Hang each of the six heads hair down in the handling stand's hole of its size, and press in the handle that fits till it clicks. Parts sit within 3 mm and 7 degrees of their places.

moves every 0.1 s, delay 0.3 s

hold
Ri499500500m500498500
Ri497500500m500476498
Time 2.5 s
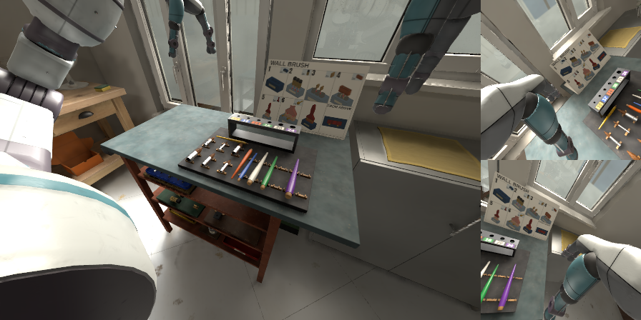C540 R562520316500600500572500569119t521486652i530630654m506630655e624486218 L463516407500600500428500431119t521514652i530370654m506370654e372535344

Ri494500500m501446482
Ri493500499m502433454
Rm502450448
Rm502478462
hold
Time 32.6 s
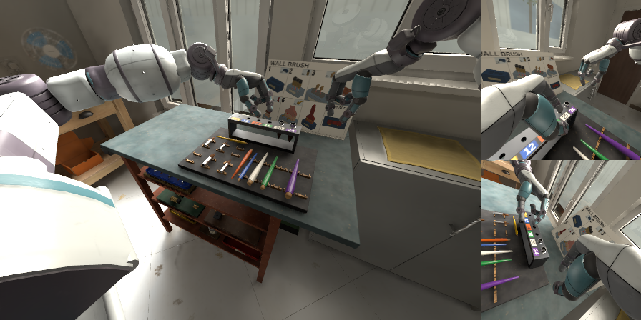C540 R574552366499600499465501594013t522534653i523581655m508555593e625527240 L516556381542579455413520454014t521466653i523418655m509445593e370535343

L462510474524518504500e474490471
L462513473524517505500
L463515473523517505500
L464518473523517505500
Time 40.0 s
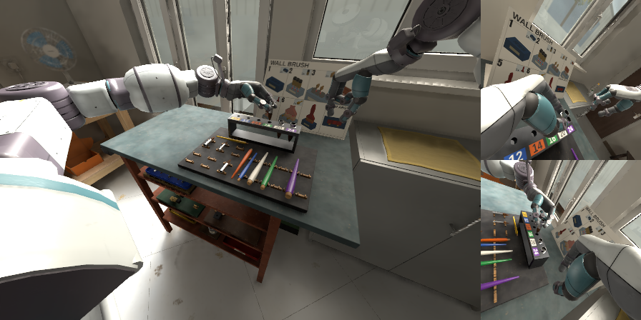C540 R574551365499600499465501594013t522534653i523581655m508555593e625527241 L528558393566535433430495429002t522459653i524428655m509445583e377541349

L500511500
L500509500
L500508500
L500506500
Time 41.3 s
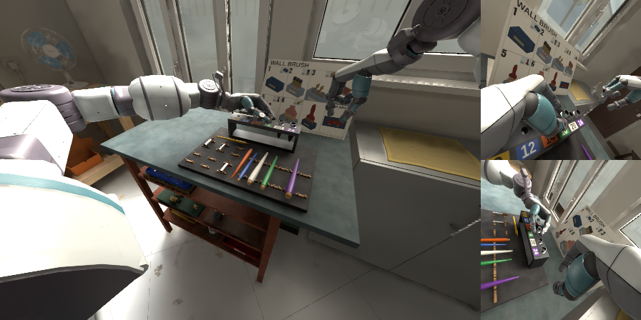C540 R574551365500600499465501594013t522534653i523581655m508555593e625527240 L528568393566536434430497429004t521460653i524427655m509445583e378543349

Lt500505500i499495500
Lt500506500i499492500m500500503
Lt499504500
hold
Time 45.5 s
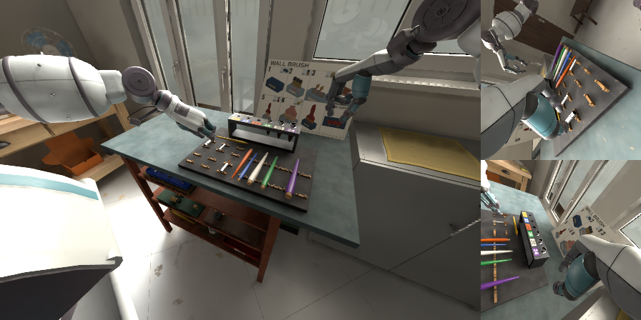C540 R574552365499600499465501594013t522534653i523581655m508555593e625527240 L468582383528584547410506543012t521465653i523419655m509446592e342525304

hold
L500507500499498500500
L501514500498497500500
L501516500
L500513500499499499500e500504501
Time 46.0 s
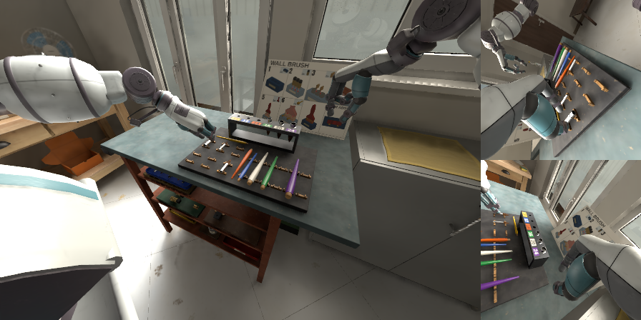C540 R574552366500600499465501594013t522534653i523581655m508555593e625527240 L468583383527584547410506542012t521465653i523419655m509446592e342524304

L500508500e499505500
L500502500
hold
hold
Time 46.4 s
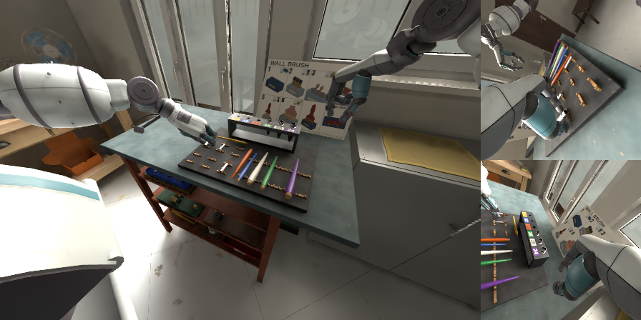C540 R574552366500600499465501594013t522534653i523581655m508555593e625527240 L469589382527585546409508540012t521465653i523419655m509446592e342526305

Li500503500
Lt501496500i501506500
Lt501495500i501507500
Lt500495500i501507500
Lt500495500i501507500
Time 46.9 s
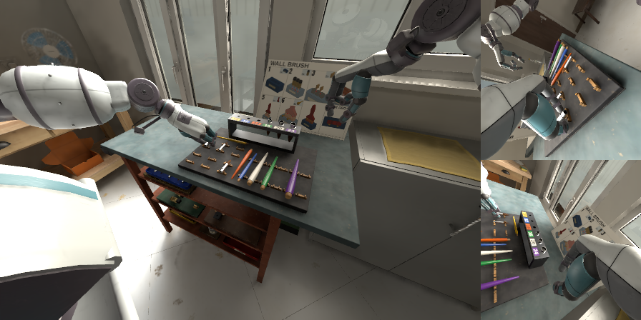C540 R574552366500600499465501594013t522534653i523581655m508555593e625527240 L469589382527585546409508540011t521465653i523421655m509446592e342526305

Lt500495500i501507500
Lt501495500i501507500
Lt501497499i501504498
Lt501494498i501508497m500500498
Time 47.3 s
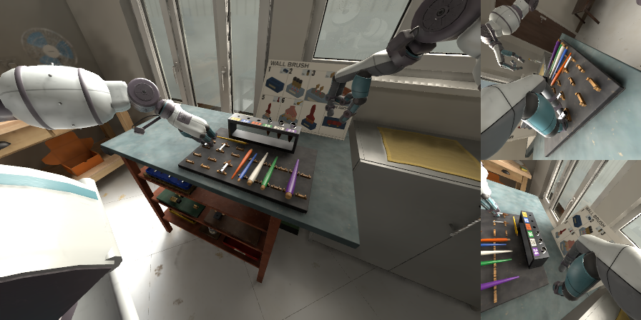C540 R574552366499600499465501594013t522534653i523581655m508555593e625527240 L469589382527585546409508540002t521459654i524429656m509446592e342526305

Lt501491497i501509496m500501496
Lt501494498i501506498
Lt501496499i501504499m500500496
Lm500500496
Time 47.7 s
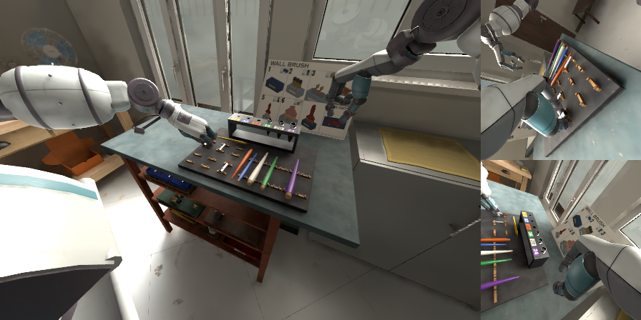C540 R574552366500600499465501594013t522534653i523581655m508555593e625527240 L469589382527585546409508540000t521459653i525431655m509446591e342526305

Lm500500496
Lm500499497
hold
L500492500
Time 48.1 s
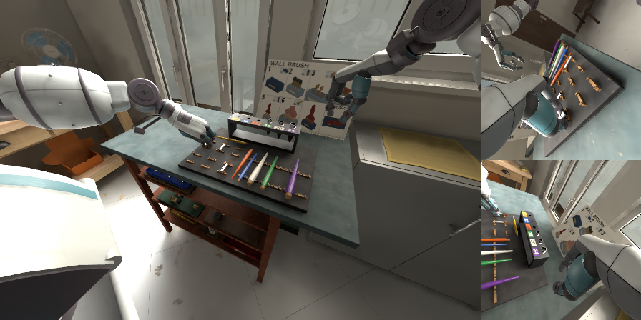C540 R574552366500600499465501594013t522534653i523581655m508555593e625527240 L469589382527585546409508540001t521459653i525430655m509446585e342526305

L501481501499499500500
L504471502493495499500
L507465505485491498500
L511464508479488497500
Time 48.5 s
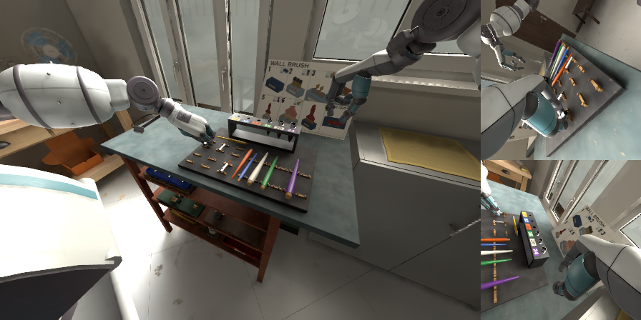C540 R574552366500600499465501594013t522534653i523581655m508555593e625527240 L469585383527585545409508540001t521459653i525430655m509445584e342525305

L514467510476486497500t501495498i500505498
L518470510476486497500t501494498i500506498m500500499
L520472511476486496500i501505498
L523474512476485496500t501495499i501504499m500500498
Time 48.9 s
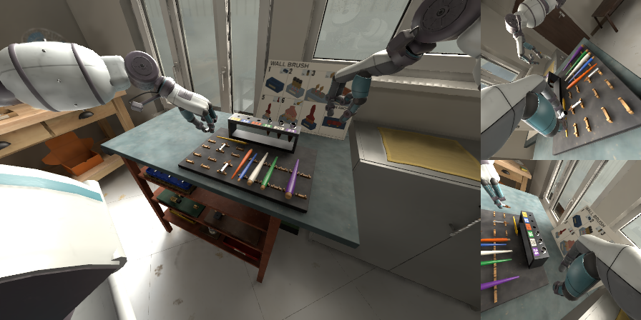C540 R574552366500600499465501594013t522534653i523581655m508555593e625527240 L473571385524594525404519520001t521459653i525430655m509445584e346524312

L524477512476485496500m500500499
L526480512476486497500
L527482513476486497500t501495499i501506498
L528485513476485496500t501494499i501507498
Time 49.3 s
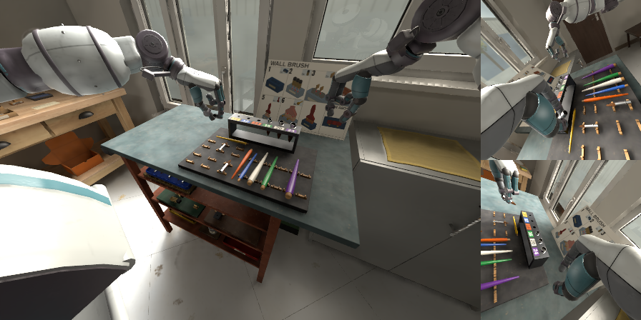C540 R574552366500600499465501594013t522534653i523581655m508555593e625527241 L482560388526596495404526491001t521459653i525430655m509445582e354525324

L529487513477485496500t501493498i501508497m500500498
L529490512477485496500t501491498
L530493512476485497500i501509497m500499497
L531496512476485497500t501491497
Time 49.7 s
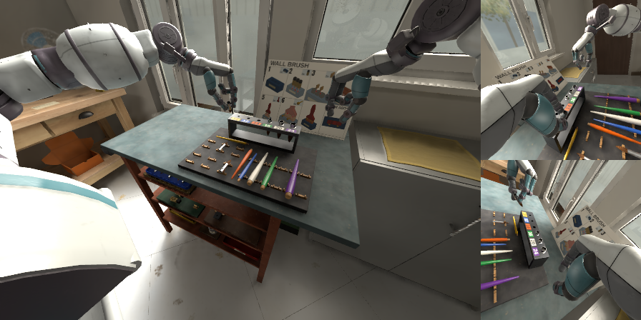C540 R574552366500600499465501594013t522534653i523581655m508555593e625527240 L494553392535588468410522462001t521459653i525431655m509445582e362529335

L532501511476486496500
L531507508478486496500
L527513506480487497500
L520517503485490498500
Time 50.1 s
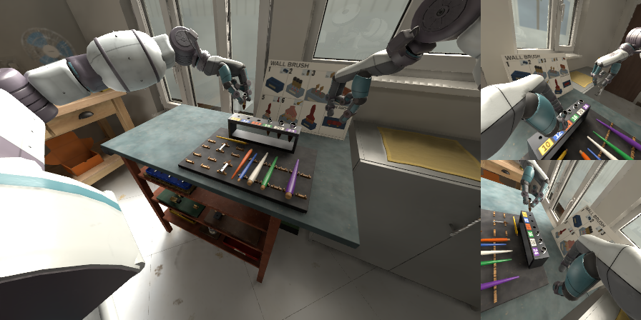C540 R574552366500600499465501594013t522534653i523581655m508555593e625527240 L508550396547571448421507439001t521458653i524431655m509444579e371535344

L513519500492494498500
L506513499497497499500t501492498i501508497
Lt501495499i501505498
Lt501496500i501503499m500501501
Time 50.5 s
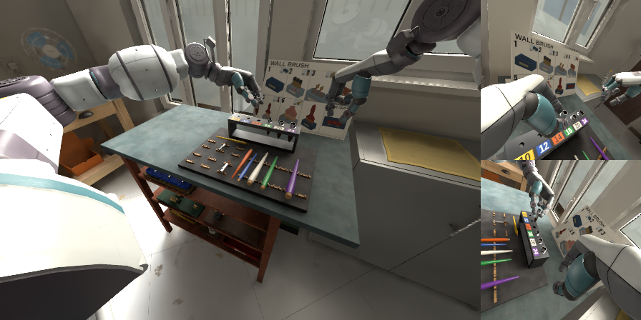C540 R574552366500600499465501594013t522534653i523581655m508555593e625527240 L518556398557556441431494428001t521459653i524431655m509444579e374538347

Lm500501503
L500500500
Lt501496499i500504499m500500503
hold
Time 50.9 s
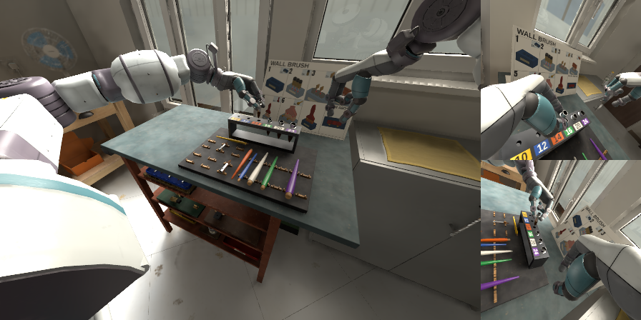C540 R574552366500600499465501594013t522534653i523581655m508555593e625527240 L518557398558556441432494427001t521459653i525430655m509445580e374538347

hold
L501506500
L501513500
L501518500
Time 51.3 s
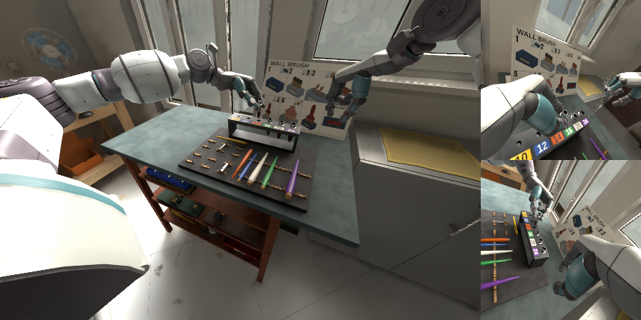C540 R574552366499600499465501594013t522534653i523581655m508555593e625527240 L518557398558556441432494427001t521459653i524430655m509445583e374538347

L500518500
L500514500
L500510500
L500509500
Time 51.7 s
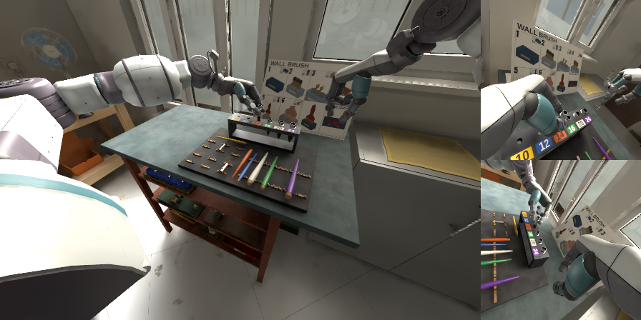C540 R574552366499600499465501594013t522534653i523581655m508555593e625527240 L519564398558556441432494427001t521459653i524430655m509445583e374539347

L500509500
hold
hold
L500500500
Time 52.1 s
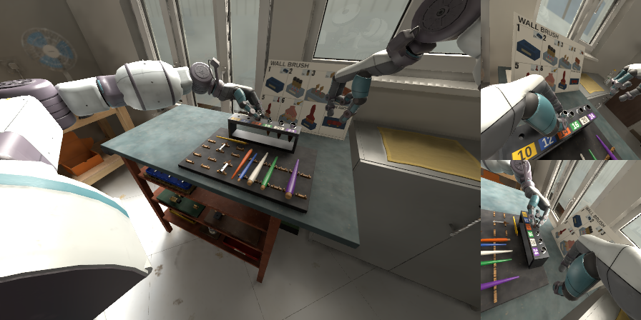C540 R574552366500600499465501594013t522534653i523581655m508555593e625527240 L519568398558556441432494427001t521459653i524430655m509445583e374539347

hold
Lt500497499i500503499m500500501
Lt500499500i500501500m500500501
Lt500501500i500499500m500500499
Lm500500499
Lt500501500i500499500
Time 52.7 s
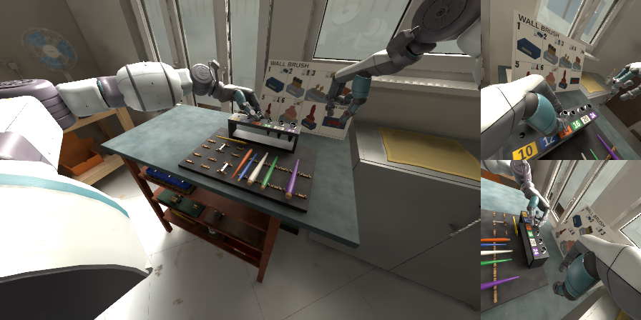C540 R574552366500600499465501594013t522534653i523581655m508555593e625527240 L519568398558556441432494427001t521459653i524430655m509445583e374539346

Lt500501500i500499500
Lt500503500i499497500
Lt500506500i499492500m500500503
Li499491500m500499504
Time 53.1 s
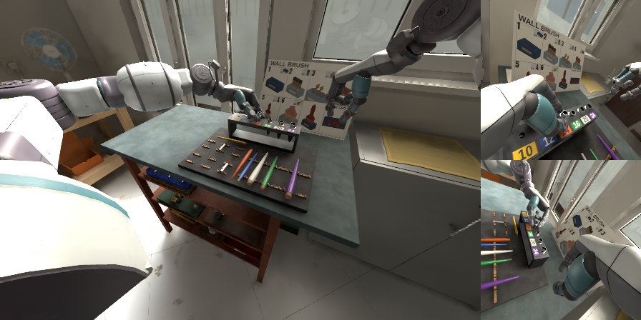C540 R574552366500600499465501594013t522534653i523581655m508555593e625527240 L519568398558556441432494427004t521460653i524428655m509445583e374539347

Lt500503500m499498505
Lt501500500m500500503
Lm500500503
Lt500499500
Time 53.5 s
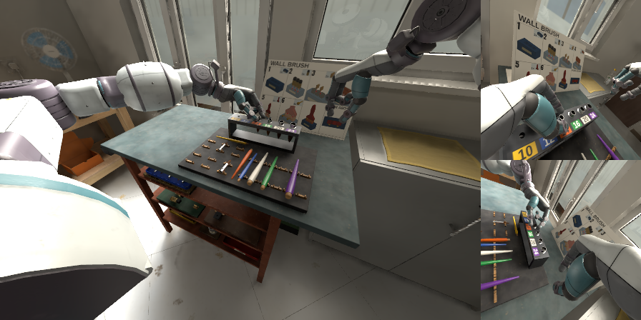C540 R574552366500600499465501594013t522534653i523581655m508555593e625527240 L519568398558556441432494427013t521466653i523421655m509444586e374539346

L500499500m500500502
Lm500500502
hold
Lm500501502
hold
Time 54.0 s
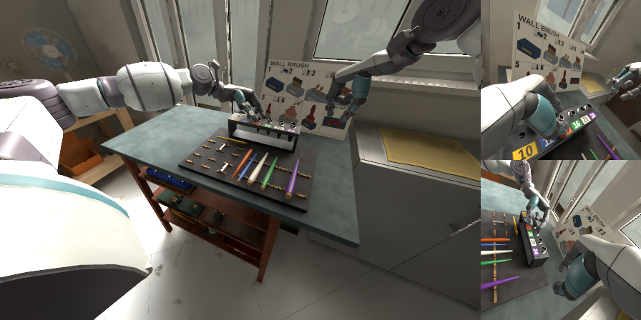C540 R574552366500600499465501594013t522534653i523581655m508555593e625527240 L519568398558556441432494427013t521465653i523419655m509444590e374539346

hold
L496489501501501500500t500499500i500501500m500501501
L491479500503503501500
L486476491510508501500
L482481479518513502500
L481487471522516503500
